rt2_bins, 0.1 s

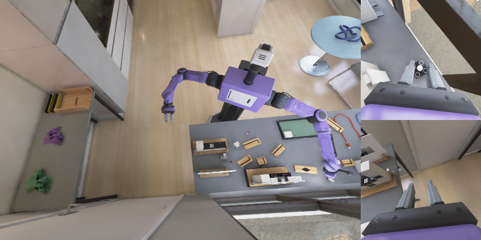R 489 -443 258, 63 23 -75, 34 -94 -1, 33. L 343 842 38, 14 63 -77, 98 -22 0, 33. Base. Camera 814 -71 1347, -31 -24 -92, -43 90 -9

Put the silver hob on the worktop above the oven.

0 128 128 128 128 128 128 165 128 129 127 128 128 128 167 128 128 128
